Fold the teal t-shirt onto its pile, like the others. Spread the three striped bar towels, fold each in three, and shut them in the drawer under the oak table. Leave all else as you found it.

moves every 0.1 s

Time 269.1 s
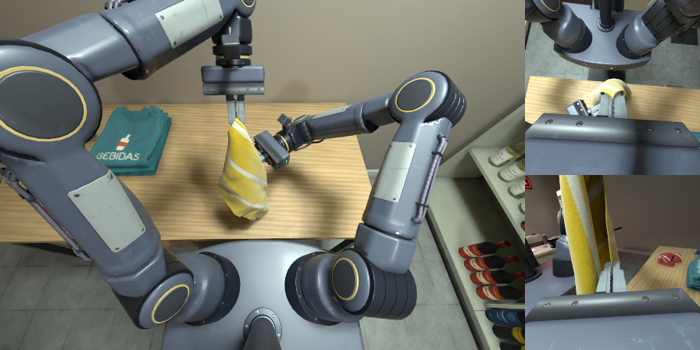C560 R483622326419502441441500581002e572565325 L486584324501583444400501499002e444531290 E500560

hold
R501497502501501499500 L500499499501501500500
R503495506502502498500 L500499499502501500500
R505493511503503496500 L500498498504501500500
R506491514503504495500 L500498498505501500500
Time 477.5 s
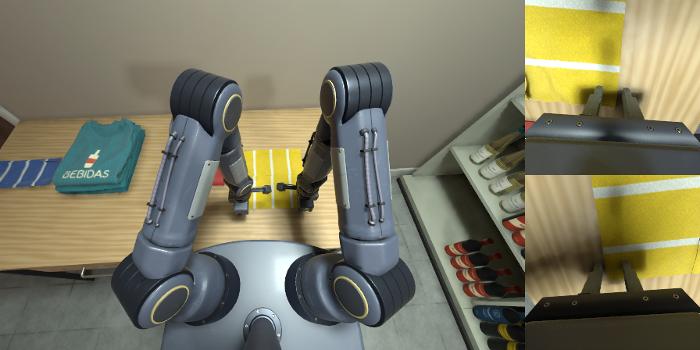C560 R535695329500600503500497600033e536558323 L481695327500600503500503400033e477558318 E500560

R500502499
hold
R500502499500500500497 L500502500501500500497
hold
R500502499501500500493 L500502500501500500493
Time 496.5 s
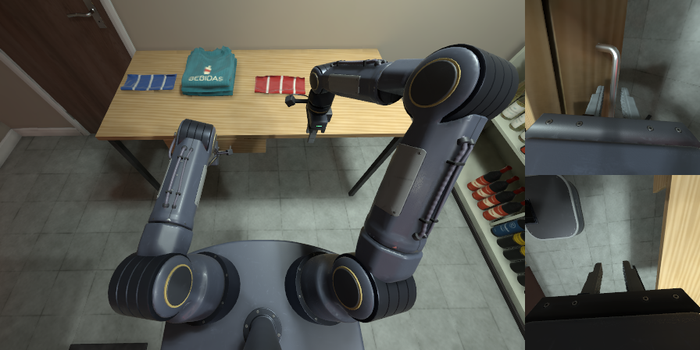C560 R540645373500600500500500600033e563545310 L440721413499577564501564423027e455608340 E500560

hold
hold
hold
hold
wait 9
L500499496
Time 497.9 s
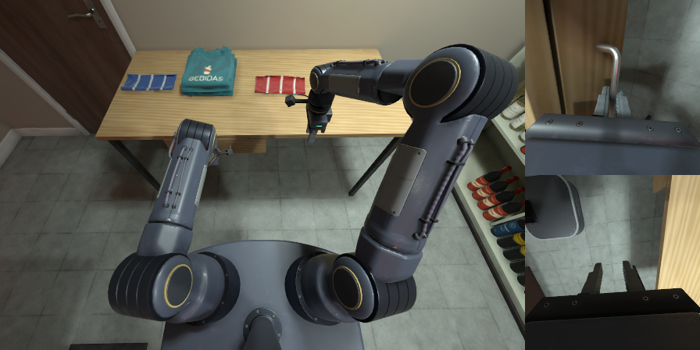C560 R540645373500600500500500600033e563545310 L441721413499577564501564423010e455608340 E500560

L500499493
L500499488
L500499482
L500499476
L500499474
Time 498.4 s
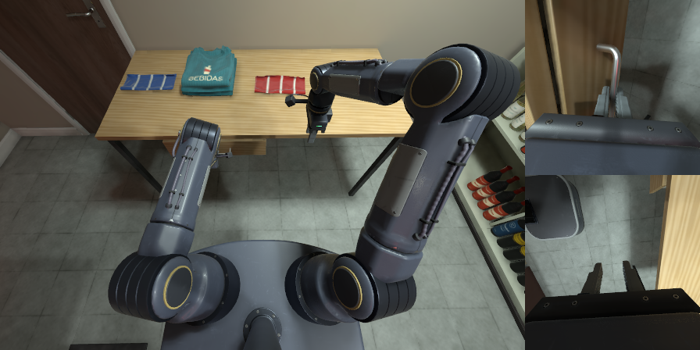C560 R540645373500600500500500600033e563545309 L441721408500576565501565424010e459606339 E500560

L500499474
L500499474
L500499474499500501500
L500499474
L500499475
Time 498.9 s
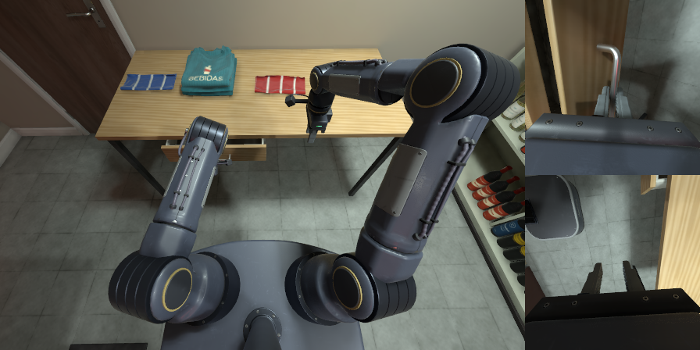C560 R540645373500600500500500600033e563545309 L441721399500576565501565424010e464605338 E500560

L499499477
L499499480
L499499483
hold
hold
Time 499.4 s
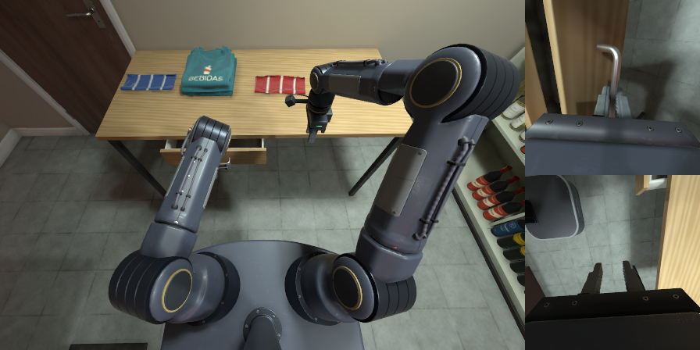C560 R540645373500600500500500600033e563545309 L441721394500576565501565424010e466604338 E500560

hold
L500499487
L500499483
L500499477
L500499474
L499499470
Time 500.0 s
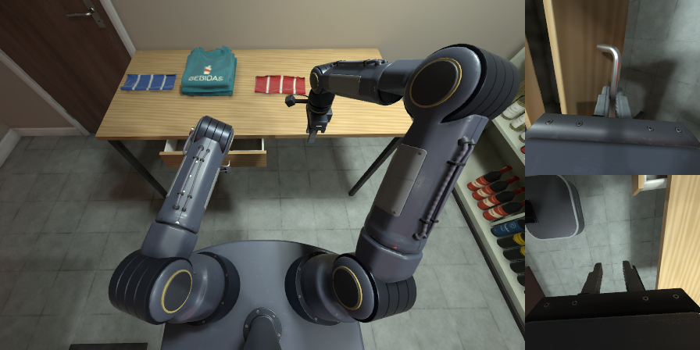C560 R540645373500600500500500600033e563545309 L441721389500576565501565424010e468604337 E500560

L499499468
L499499466
L499499467
L499500467
L499500467
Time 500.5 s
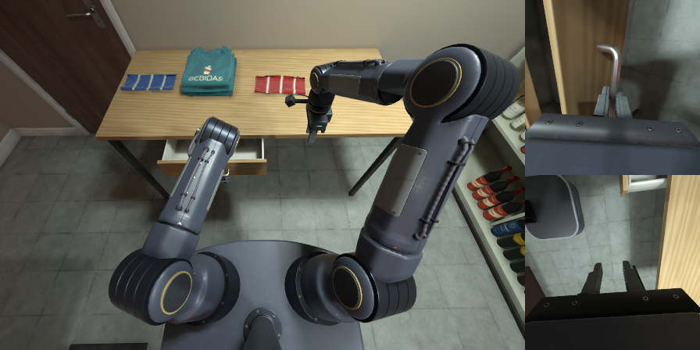C560 R540645373500600500500500600033e563545309 L441721377500575566501566425010e471604336 E500560

L499500466
L499500467
L499500466
L499500466
L499500466
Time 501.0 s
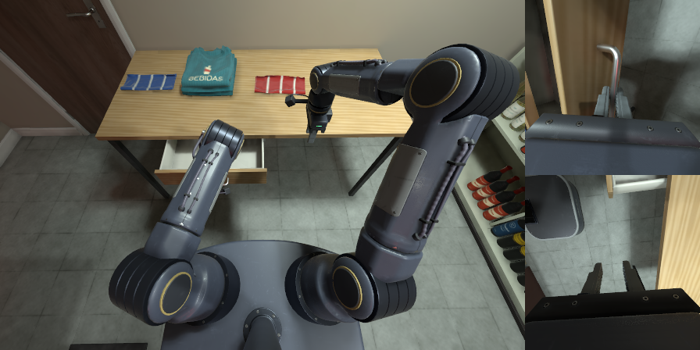C560 R540645373500600500500500600033e563545310 L441721365500575566501566425010e473606336 E500560

L499500466
L499500468
L499500471
L499500475
L499500479
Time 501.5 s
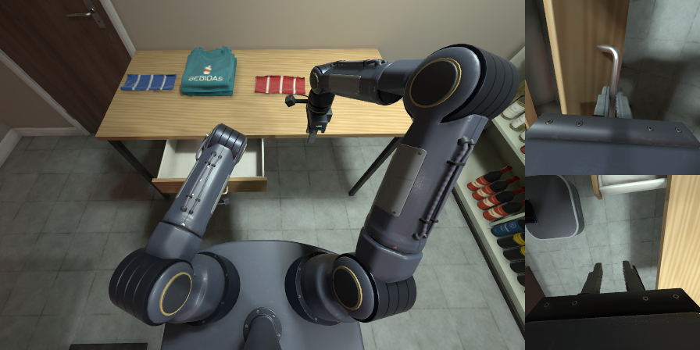C560 R540645373500600500500500600033e563545310 L441721354500575566501566425010e475609335 E500560

L499500484
hold
hold
L499500485
L499500480
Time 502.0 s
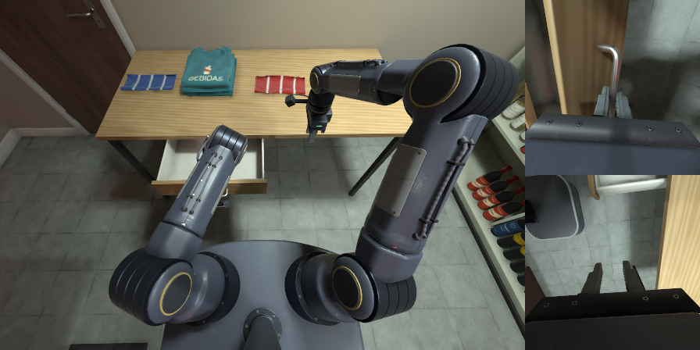C560 R540645373500600500500500600033e563545310 L442721351500575566501566425010e475610335 E500560

L499500476
L499500477
L499500482
hold
hold
L499500485
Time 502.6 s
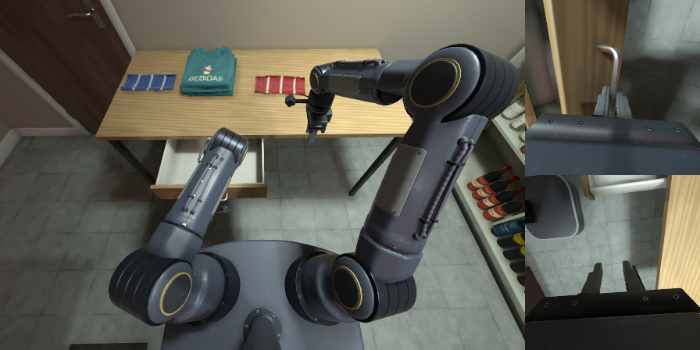C560 R540645373500600500500500600033e563545310 L442721347499575566501566425010e476612335 E500560

L499500479
L499500476
L499500477
L499500482
hold
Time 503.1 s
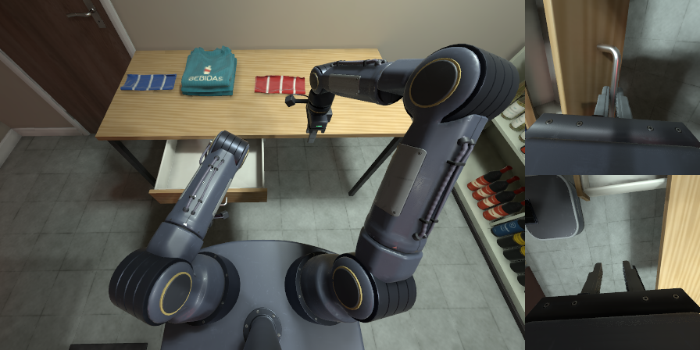C560 R540645373500600500500500600033e563545310 L442721341499575566501566425010e476615335 E500560

hold
L498500485
L499500480
L499500476
L499500477
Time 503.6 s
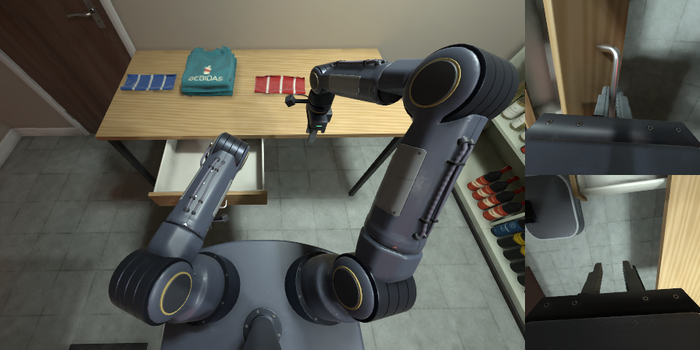C560 R540645373500600500500500600033e563545310 L442721337499575566502566425010e476617335 E500560

L499500482
L498500487
hold
hold
L499500495498500501516
L499499498
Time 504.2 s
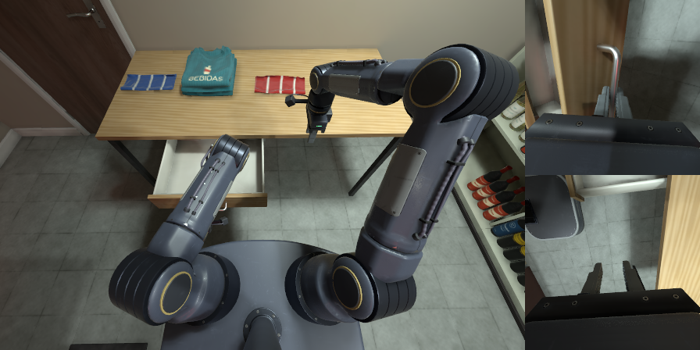C560 R540645373500600500500500600033e563545310 L442721335499576565502565424010e476618335 E500560

L499499499
hold
L499499499
hold
L500498497498500500500
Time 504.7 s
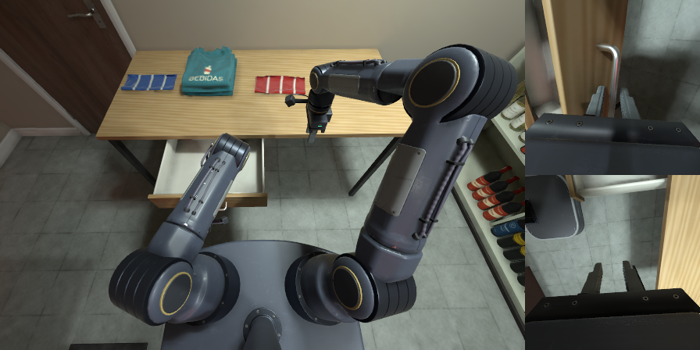C560 R540645374500600500500500600033e563545311 L442721336499577564501564423026e476617335 E500560

L500496494496500500500
L500492491493500500500
L500488491491500500500
L500482493490500499500
L500475495490500499503
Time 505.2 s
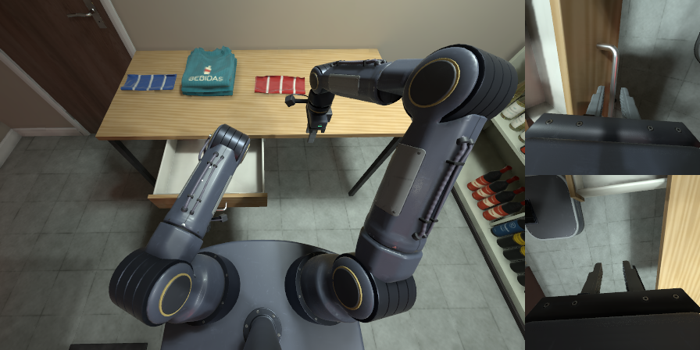C560 R540645374500600500500500600033e563545311 L442716332499584554501554416026e477606335 E500560

L500468497492500500500
L500461499494500500504
L500460501495500500500
L500463503495500500500
R499500501 L501469508
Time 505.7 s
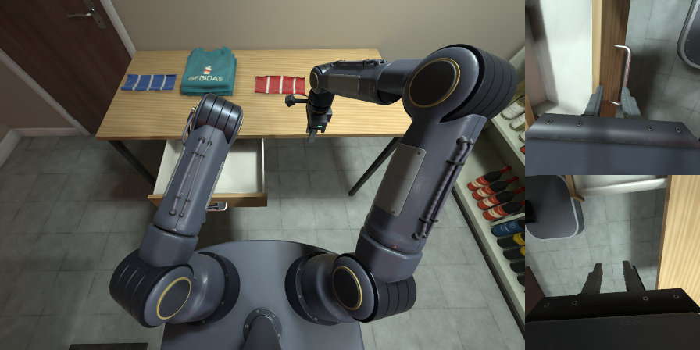C560 R540645374500600500500500600033e563545311 L442698332499590544501544410030e474579331 E500560

R498502504501500500500 L502474515498500500503
R496506507 L503478524
R494508509502500500503 L504479532
R493510511 L506480538500500500500
R493511512 L508482540499500500503
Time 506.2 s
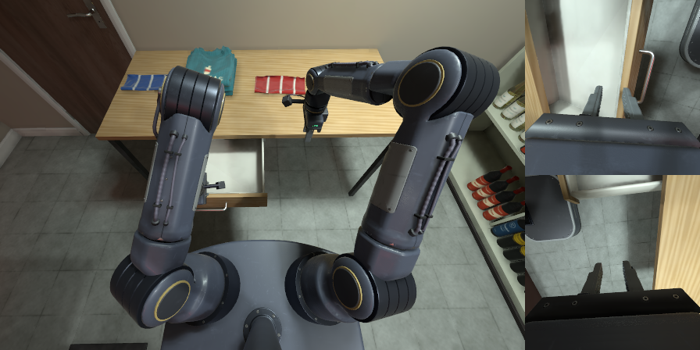C560 R538648378500600502500498600033e561548314 L444687346499591542501542409033e469559321 E500560

R493511512501500500500 L509484539
R492511513 L510484539499500500500
R492510512502500500500 L511485535497500500500
R493510511 L512486532495500500500
R493510511 L513487531494500500500
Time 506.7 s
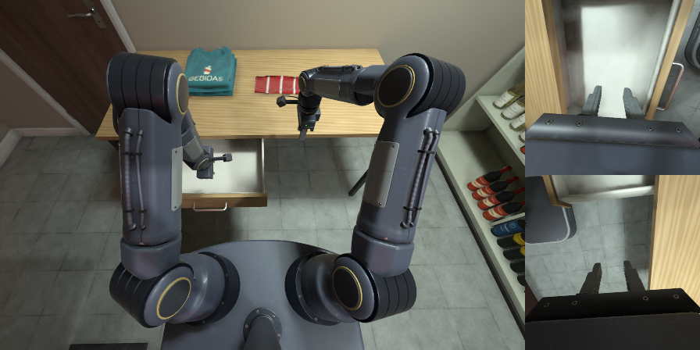C560 R534654384500600503500497600036e558554320 L449679365499593538501538407036e455551317 E500560

R492510511501500500500 L514487530493500500503
R491510510502500500500 L515487528492500500500
R491510511502500500503 L516487528492501499500
R491511511 L519488528492501499500
R491511512501500500500 L521489528492500500500
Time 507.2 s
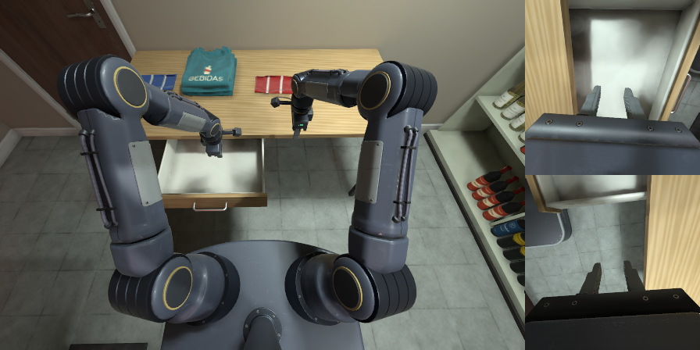C560 R530660391500600505500495600039e554560325 L457673381500597525501525403039e438555320 E500560

R491511511502500500500 L523490528492500500500
R491510511 L523491527492500500500
R490510511 L522492525492500500500
R490509510501500500500 L521493523493500500500
R493507507 L517494518495501500500
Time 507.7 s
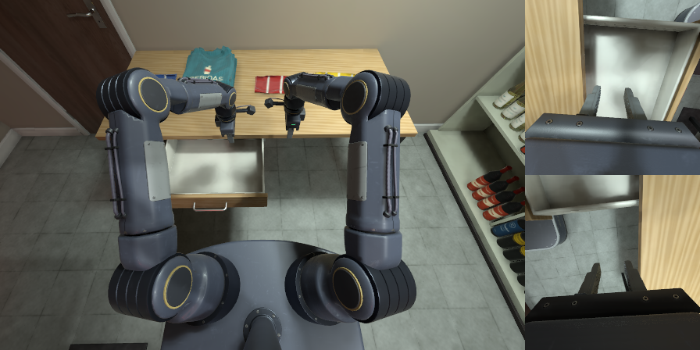C560 R525666397500600507500493600039e550567329 L468668394500599511501511401039e442566328 E500560

R495504505 L512496512497501500500
R497502502501500500500 L506497506
hold
L500499499
hold
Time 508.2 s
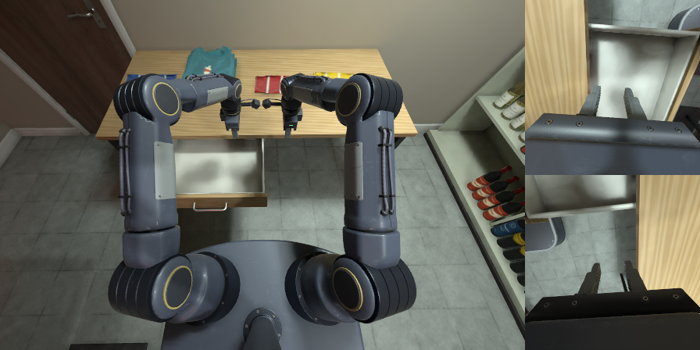C560 R524667398500600508500492600039e549569330 L471667398500600508500508400039e444570330 E500560

hold
hold
L499500499
R501500499
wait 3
B502500500
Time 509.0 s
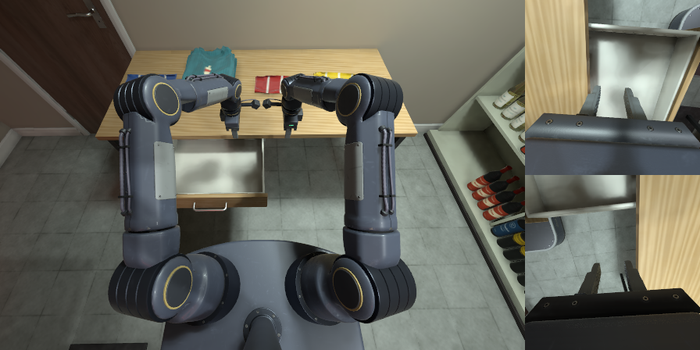C560 R524667398500600508500492600039e549569330 L471668398500600508500508400039e444570331 E500560

B509499499
B518497498
B529495497
B538494497
B546493496
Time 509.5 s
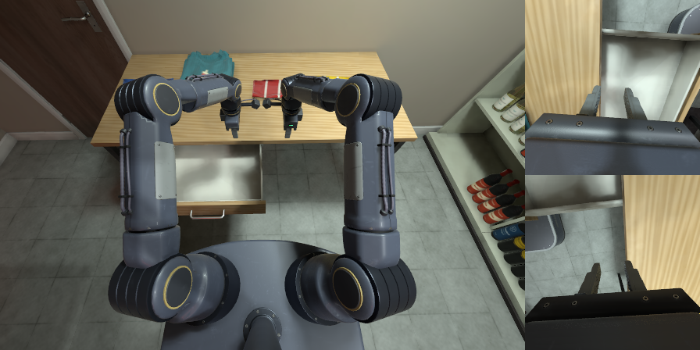C560 R524667399500600508500492600039e549569331 L471668399500600508500508400039e444570331 E500560

B552491495
B558490494
B561490494
B565490494
B564490494
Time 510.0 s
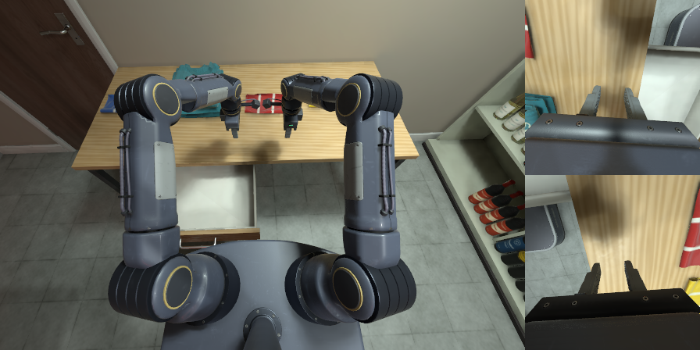C560 R524668398500600508500492600039e549569330 L471668398500600508500508400039e444570330 E500560

B564490494
B562490494
B555491495
B550492495
B543493496
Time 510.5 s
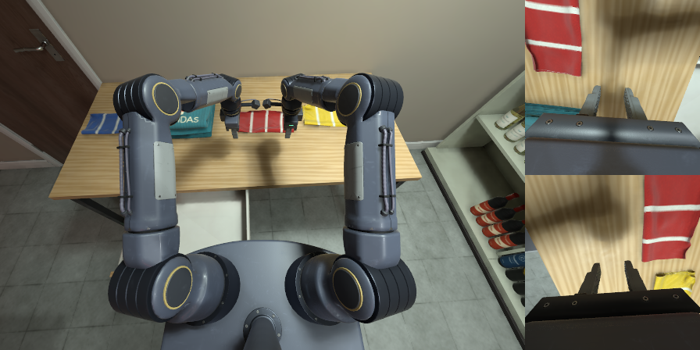C560 R524668398500600508500492600039e549568330 L471668397500600508500508400039e444569330 E500560

B536494497
B526496498
B515498498
hold
hold
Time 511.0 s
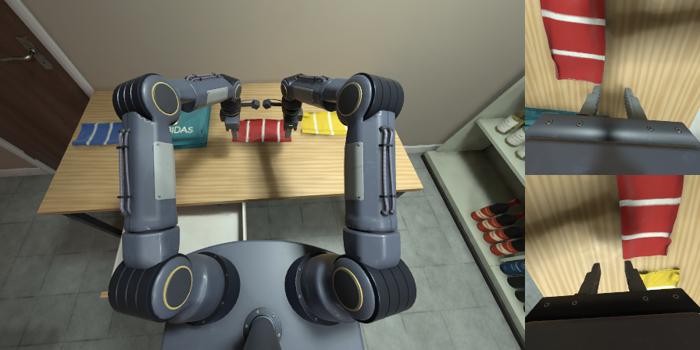C560 R524667397500600508500492600039e549568329 L471668397500600508500508400039e444569329 E500560

hold
hold
hold
hold
hold
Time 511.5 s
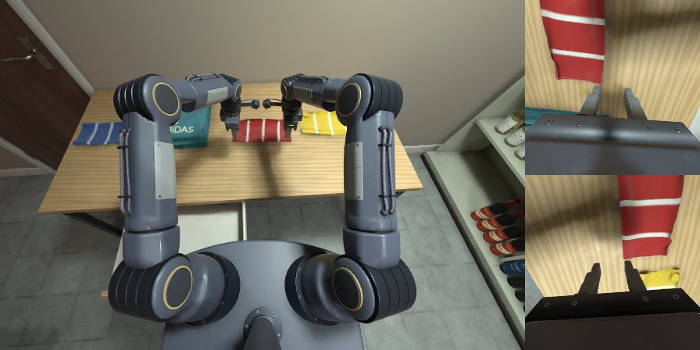C560 R524667398500600508500492600039e549569330 L471668398500600508500508400039e444570330 E500560

R500502502 L500502502
R500506507 L500506506
R500512512 L501512511
R500515515 L501515514
R500519515501499500500 L501519514501499500500
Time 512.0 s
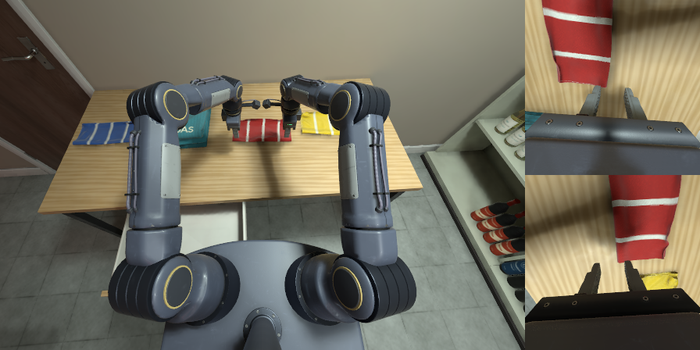C560 R524673404500600508500492600039e547575333 L471673403500600508500508400039e446576333 E500560

R500522514501499500503 L501521514501499500503
R500523513 L501523512
R500524511 L501524511501500500500
R500524508501500501500 L501525508501499500500
R500524505502499501500 L500524505
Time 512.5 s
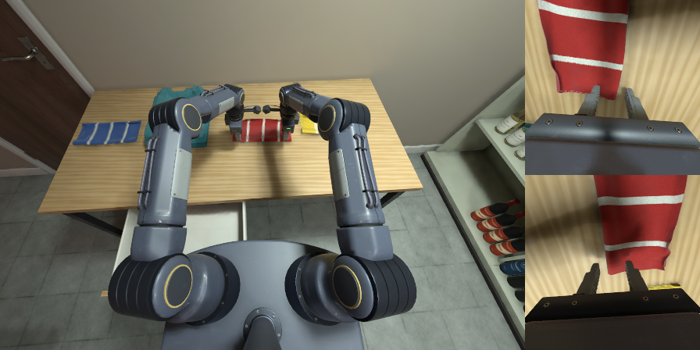C560 R524686410500600509499491600042e545589338 L472686409500600509502509400042e449589338 E500560

R500522503 L500522502
R500520501 L500520500501500500500
R500516499 L500516499
R500512498 L500512499
R500506499 L500506499
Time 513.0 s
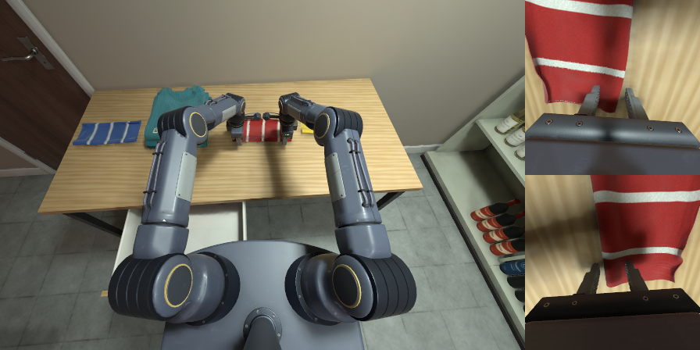C560 R524694411499600510498490600042e544597339 L472694410500600509502509400042e450597339 E500560

hold
hold
R500501499500500500495 L500501499500500500496
hold
hold
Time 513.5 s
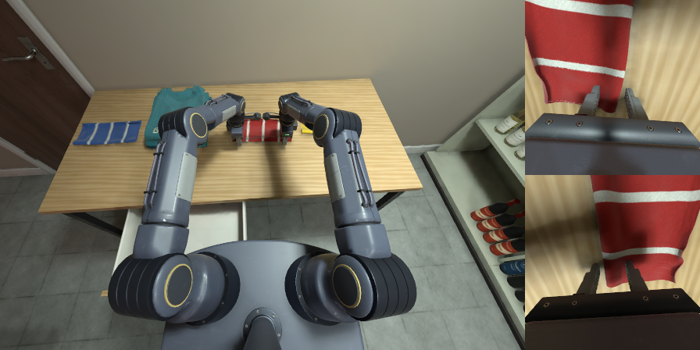C560 R524694411500600509498491600042e544597340 L472694410500600509502509400038e450597339 E500560

hold
hold
hold
R500501500501500500496 L500501499501500500496
L500501500
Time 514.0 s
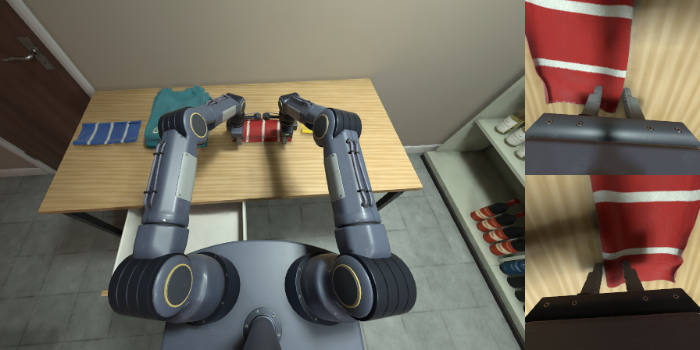C560 R524694411500600509498491600034e544598340 L472694410500600509502509400034e450597339 E500560

R500501501502500500495 L499501500502500500495
R500501502 L499501501
R501501503503500500495 L499501503503500500496
R501501503503500500500
R501501503503500500496 L499501503503500500494
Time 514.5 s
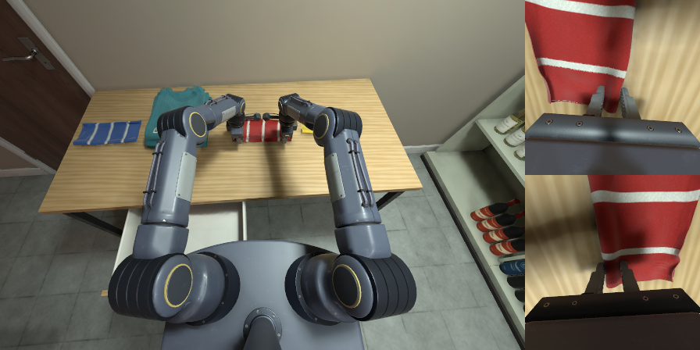C560 R524694412500599512498488599022e544597340 L472694411500599512502512401021e450596340 E500560

R500501503504500500500 L500501503503500500500
R500501502504500500494 L500501503504500500495
R500501503 L500501504
R500501503502500500496 L500501502502500500496
L500502503
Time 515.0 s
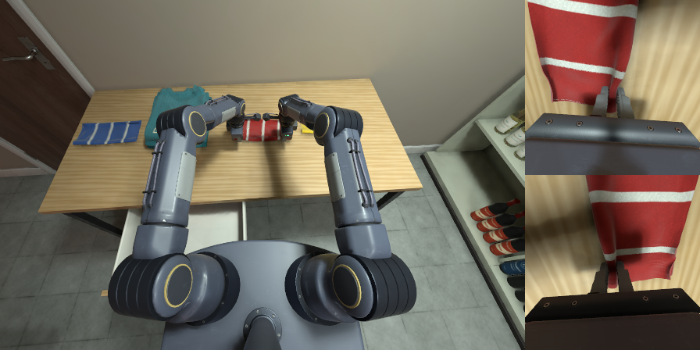C560 R524694413500599515499485599014e544596340 L472694412500599515502515401014e450596340 E500560

R500502502501500500493 L500502502501500500493
R500502502501500500493 L500502503501500500493
R500502502501500500495 L500502503501500500495
R500502502500500500495 L500502503501500500495
R500502502500500500495 L500502503501500500495
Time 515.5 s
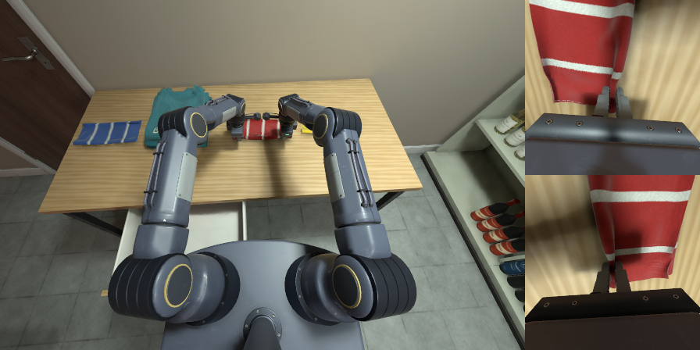C560 R524694414500599516499484599009e544597340 L472694413500599515502515401010e451597340 E500560

R500503501 L500502503
R500503501 L499503503501500500495
hold
hold
L500503498
hold
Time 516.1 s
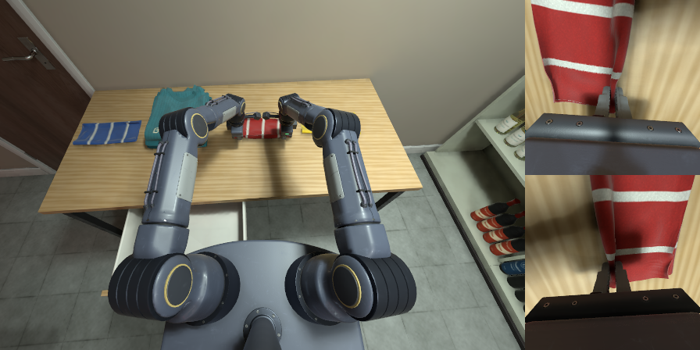C560 R524694415500599517499483599009e544598340 L472694414500599517502517401008e451597340 E500560

hold
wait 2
R500499499 L500499499
R500494500 L500494500
R500488501 L500488501
R500481502 L500482502
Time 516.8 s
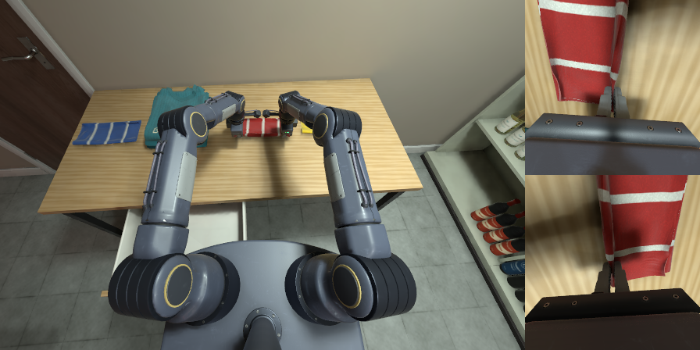C560 R524691415500599516499484599003e544597339 L472691414500599516502516401004e451596339 E500560

R500477501 L500478501501500500500
R500475500 L500475500
R500474499 L500474498500500500490
R500474498 L501474497
R500475497 L500475497
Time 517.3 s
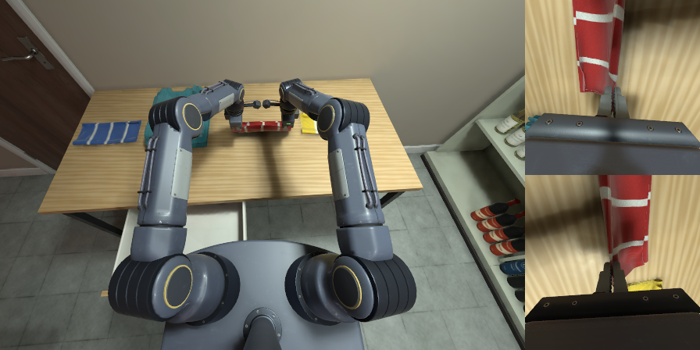C560 R524679416500599516499484599003e545589338 L472679415500599517502517401003e450588337 E500560

R500476497 L500475497
R500476496 L500476496499500500500
R501478493 L500477494
R501478491 L500478491
R500479488 L500479488
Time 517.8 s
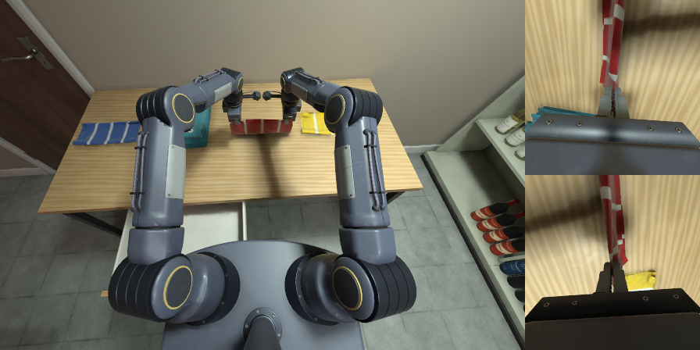C560 R524668413500599516499484599003e546579335 L472667412500599516502516401003e448579335 E500560

R500479485 L500480486
R501480483 L500480483
R501483483 L500482482
R500484483 L500484483
R500488485 L500488486
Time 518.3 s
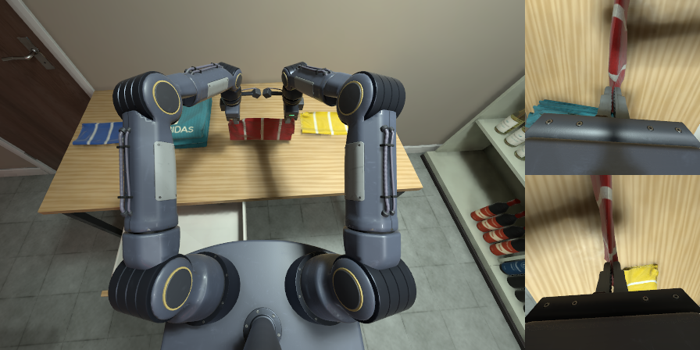C560 R524659405500599516499484599003e549567330 L472659404500599516502516401003e446567329 E500560

R500491489 L500492489
R500496494 L500496493
hold
hold
hold
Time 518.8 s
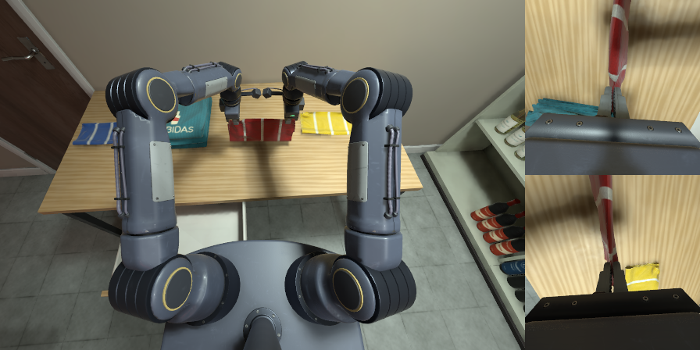C560 R524657403500599516499484599003e549564328 L472657402500599516502516401003e445564328 E500560

R501499498
hold
hold
hold
hold
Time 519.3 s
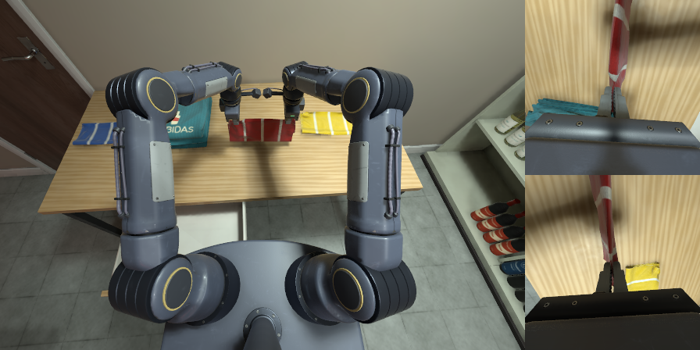C560 R524657403500599516499484599003e549564328 L472657402500599516502516401003e445565328 E500560

hold
hold
hold
hold
hold
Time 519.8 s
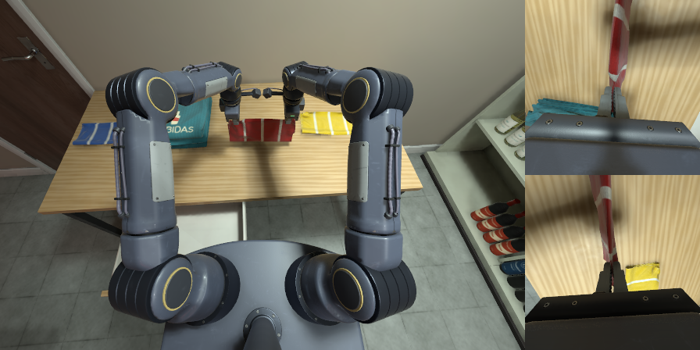C560 R524657403500599516499484599003e549564328 L472657402500599516502516401003e445565328 E500560

hold
B495504500
B487511501
B478519502
R497497497 L497497497 B469527503
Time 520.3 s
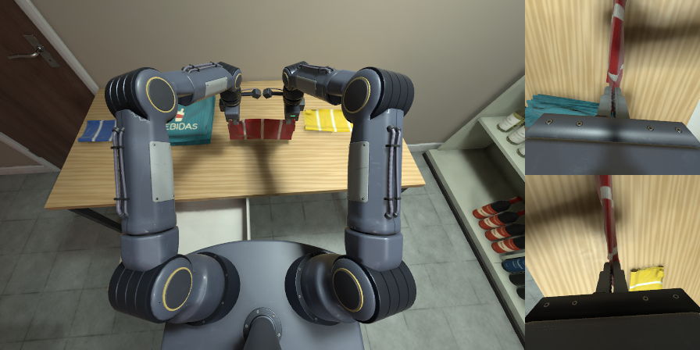C560 R524657403500599516499484599003e550564328 L472657402500599516502516401003e446564328 E500560

B461533503
B454539504
B451543504
B449545505
B448544505
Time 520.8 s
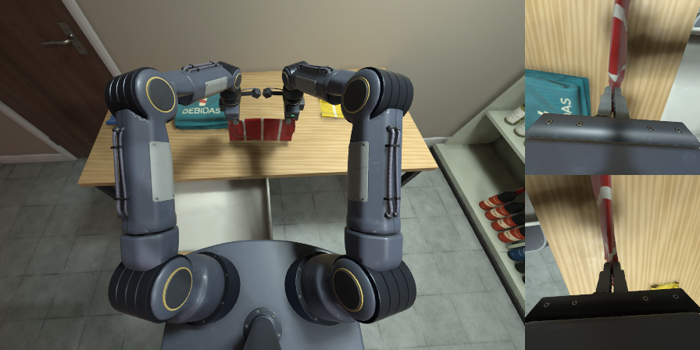C560 R524657403500599516499484599003e552564330 L472657402500599516502516401003e447564330 E500560

B448544505
B451542504
B457537504
B462532503
B470526503
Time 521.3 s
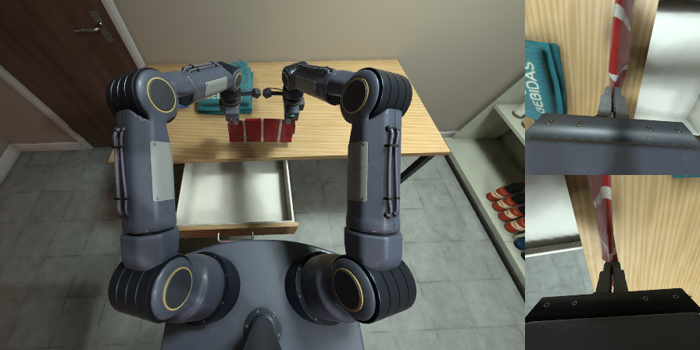C560 R524657404500599516499484599003e551564330 L472657403500599516502516401003e447565330 E500560

B478519502
B488510501
hold
hold
B500501500
